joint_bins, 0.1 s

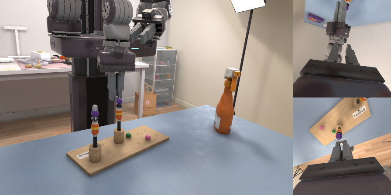R joints -5 36 11 111 0 22 -162, 425 -155 142, 0 0 -100, -21 -98 0, 11. L joints -23 -1 44 120 -38 -53 12, 401 -75 303, 52 -75 -40, 82 57 -1, 26. Torso joints 788. Base. Camera 971 -428 330, -78 55 -30, 56 83 6

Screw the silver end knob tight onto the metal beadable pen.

127 126 126 127 127 132 134 18 128 128 128 128 128 128 127 69 128 128 128 128
